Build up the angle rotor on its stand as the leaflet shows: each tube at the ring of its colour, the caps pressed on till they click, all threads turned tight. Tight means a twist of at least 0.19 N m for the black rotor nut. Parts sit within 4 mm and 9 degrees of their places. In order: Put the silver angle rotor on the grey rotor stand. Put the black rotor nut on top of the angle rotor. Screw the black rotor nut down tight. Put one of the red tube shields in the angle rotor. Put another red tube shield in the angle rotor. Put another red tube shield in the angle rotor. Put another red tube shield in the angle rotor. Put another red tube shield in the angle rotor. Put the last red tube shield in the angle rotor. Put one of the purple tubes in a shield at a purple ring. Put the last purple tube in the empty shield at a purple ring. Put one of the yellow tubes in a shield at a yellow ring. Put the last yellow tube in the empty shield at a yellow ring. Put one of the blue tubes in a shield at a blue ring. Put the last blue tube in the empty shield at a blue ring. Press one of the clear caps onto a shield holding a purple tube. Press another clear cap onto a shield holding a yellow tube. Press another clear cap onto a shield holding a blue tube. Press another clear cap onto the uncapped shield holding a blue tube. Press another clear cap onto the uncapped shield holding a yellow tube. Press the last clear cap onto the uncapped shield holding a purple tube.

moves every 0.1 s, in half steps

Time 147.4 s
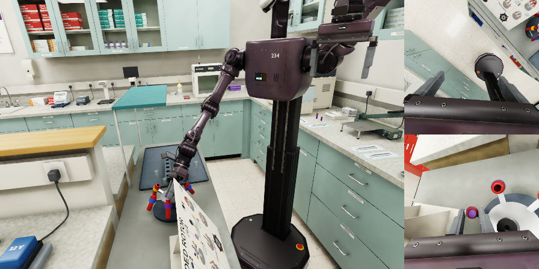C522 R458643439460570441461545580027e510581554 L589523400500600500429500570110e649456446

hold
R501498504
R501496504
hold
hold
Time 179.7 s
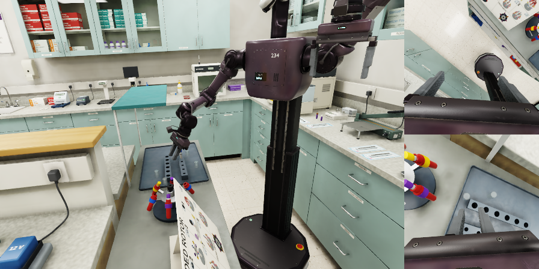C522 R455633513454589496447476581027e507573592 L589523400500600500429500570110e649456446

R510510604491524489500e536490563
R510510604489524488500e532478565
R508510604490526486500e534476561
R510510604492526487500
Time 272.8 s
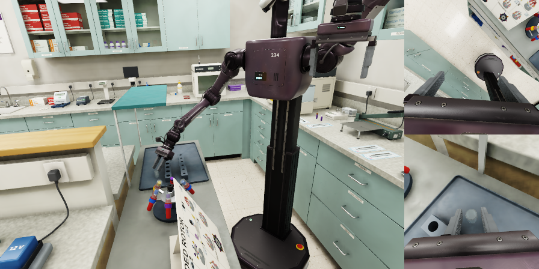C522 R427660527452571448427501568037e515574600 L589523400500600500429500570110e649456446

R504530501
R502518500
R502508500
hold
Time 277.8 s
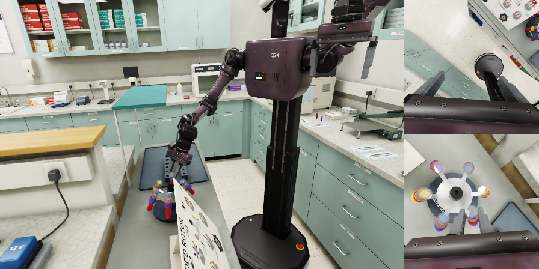C522 R459637470459589481417472549024e507580565 L589523400500600500429500570110e649456446

R501504508491498505500
R503504508491496505500
R503504508491496505500
R503504508491498505500
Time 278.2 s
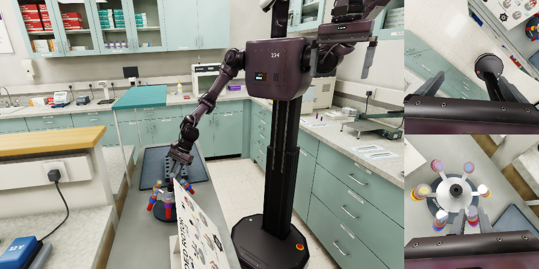C522 R459638471456586475417472549024e505578571 L589523400500600500429500570110e649456446

R503506508494498503500
R503504506
R501502506
R501502504
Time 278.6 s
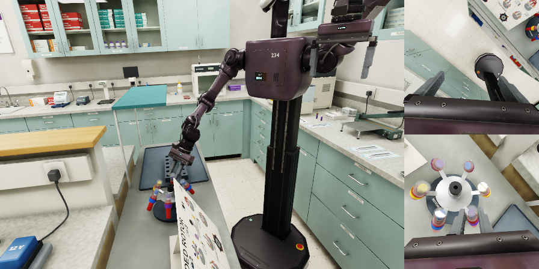C522 R459639472455585472417473549024e504577574 L589523400500600500429500570110e649456446

R500502502
R500502500
R498502498
hold
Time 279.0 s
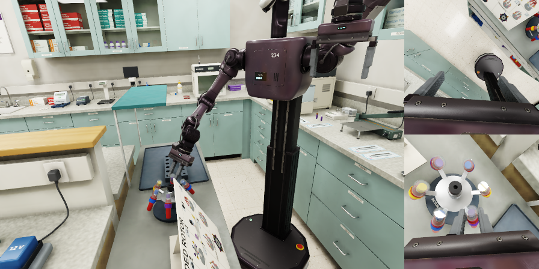C522 R459640472455585472417473549024e504577573 L589523400500600500429500570110e649456446

R498500500502500500500
R498502500504502499500
R498504500507504495500
R500504502511504493500
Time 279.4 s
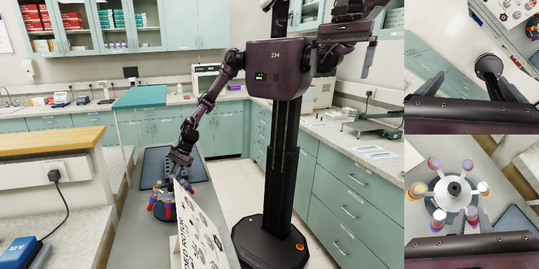C522 R459640472456586475417472549024e505578571 L589523400500600500429500570110e649456446

R500502502513504494500
R502502502513504492500
R501502504509504493500
R503500506
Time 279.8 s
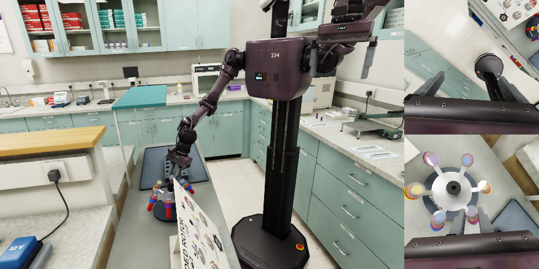C522 R459641472460591485418472549024e507580564 L589523400500600500429500570110e649456446

R503502506
R501506508
R501508508
R501508508
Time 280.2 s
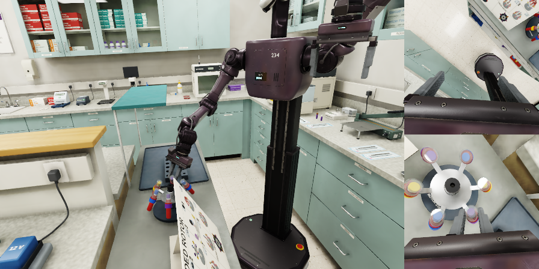C522 R459643473460591485418472549024e507580565 L589523400500600500429500570110e649456446

R501508508
R501510508
R501514510502500498500
R500516512
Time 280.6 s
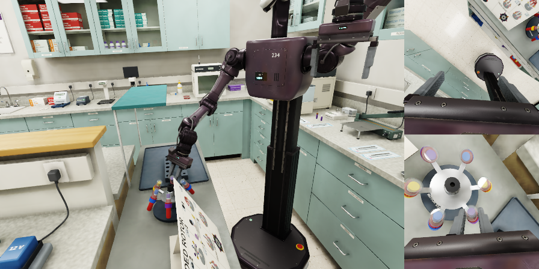C522 R459643473460590484418472549024e507580566 L589523400500600500429500570110e649456446

R502518512
R502518514
R502520514
hold
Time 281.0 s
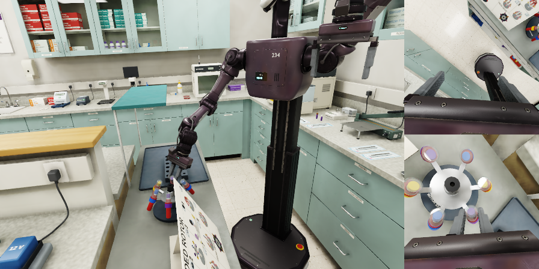C522 R459643473460590484418472549024e507580566 L589523400500600500429500570110e649456446

R500498502502500498500
hold
R500500502 L499498504
hold
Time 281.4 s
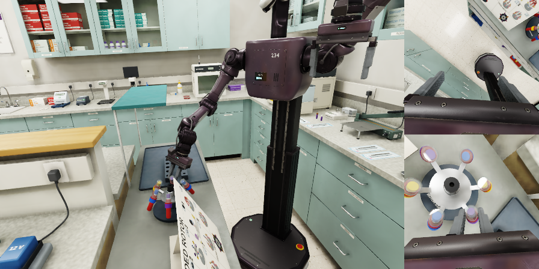C522 R458643473461591485417472549024e507580565 L589523400500600500429500570110e649456446

hold
hold
R502498502500500500513
R502494500
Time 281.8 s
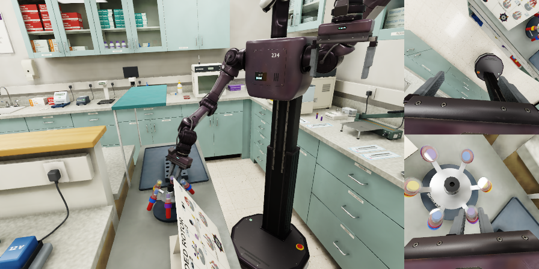C522 R459643473460591485417472549024e507580565 L589523400500600500429500570110e649456446

R502474488
R503452476496502497526
R515434476489506492500
R530426484480510485500
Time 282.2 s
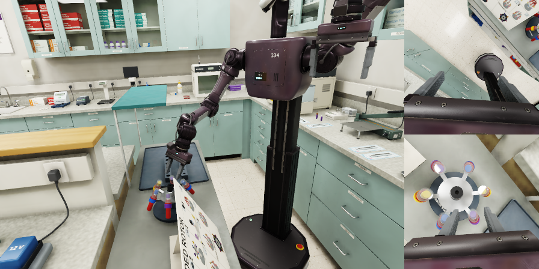C522 R460634469463591482418477552050e510582562 L589523400500600500429500570110e649456446

R535430495476512483500
R534444501476514483500
R526466502482512485500
R518486502487508490500
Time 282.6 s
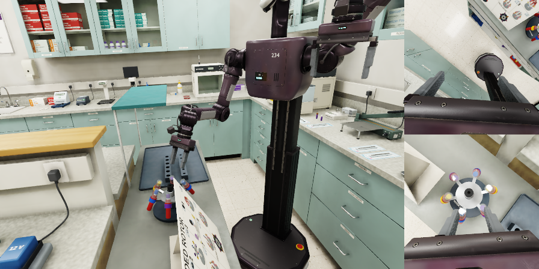C522 R467622468472591470421496562050e525588558 L589523400500600500429500570110e649456446

R508496501493504495500
hold
hold
hold
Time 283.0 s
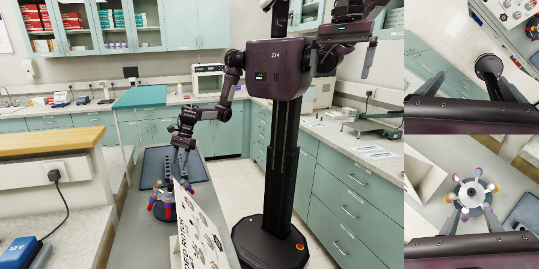C522 R468621468473591467422500563050e527589558 L589523400500600500429500570110e649456446

hold
hold
hold
R499500504
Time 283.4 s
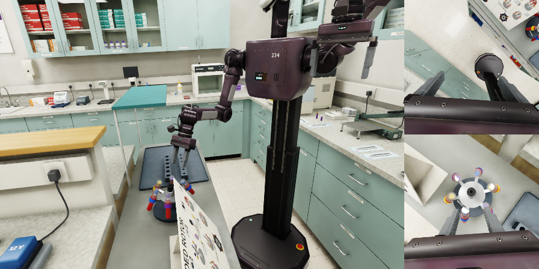C522 R468621468473591467422500563050e527589558 L589523400500600500429500570110e649456446

hold
hold
hold
hold
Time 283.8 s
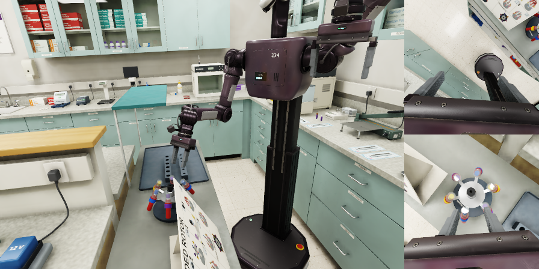C522 R468622468473591467422500563050e527589558 L589523400500600500429500570110e649456446

hold
hold
hold
hold
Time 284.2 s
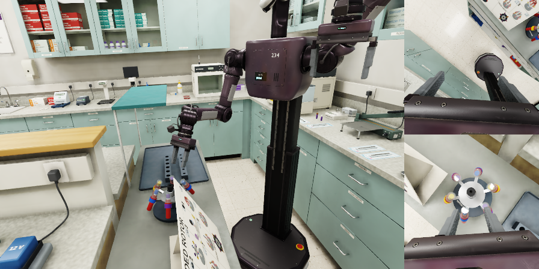C522 R468622468473591467422500563050e527589558 L589523400500600500429500570110e649456446

done
